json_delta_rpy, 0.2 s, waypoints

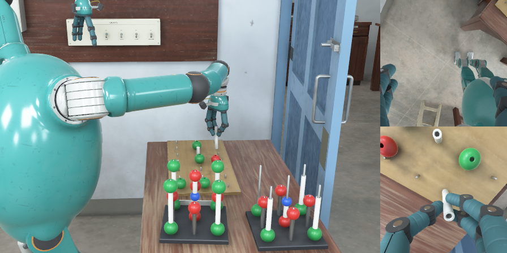R 601 -97 71, 0 0 -100, -2 100 0, 0, tips 0 -8 145, 12 11 146, -12 8 146. L 294 326 389, 0 0 -100, 0 -100 0, 126, tips 0 75 145, 12 -74 147, -12 -74 147. Base. Camera -439 -1275 657, 58 74 -34, 79 -61 1

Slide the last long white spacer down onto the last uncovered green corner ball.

{"right": {"position": {"x": 0.0, "y": 0.1, "z": 28.4}, "grip": 0.01, "thumb": {"thumb_x": 0.0, "thumb_y": 5.8, "thumb_z": -2.5}, "index": {"index_x": 0.0, "index_y": -4.5, "index_z": -1.8}, "middle": {"middle_x": 0.0, "middle_y": -4.4, "middle_z": -1.8}}, "left": {"position": {"x": 0.0, "y": -0.2, "z": 0.2}, "rotation": {"roll": 0.1, "pitch": 0.1, "yaw": 0.0}}, "base": {"forward": -0.5, "left": -0.4, "turn_left": 0.0}}
